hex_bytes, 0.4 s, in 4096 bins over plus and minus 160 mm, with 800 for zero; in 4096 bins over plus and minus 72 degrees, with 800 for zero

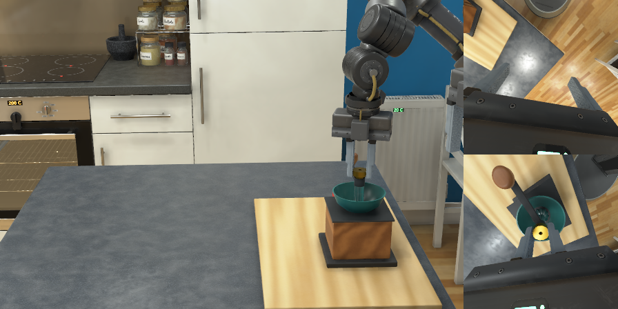R 246 521 1346, 0 100 0, 96 0 -29, 26. L 358 364 993, 0 100 0, 43 0 -90, 110. Camera 1623, -1 34 94, 100 2 0

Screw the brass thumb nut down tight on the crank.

7FF8008007FF807A01FFF800800800800800800000
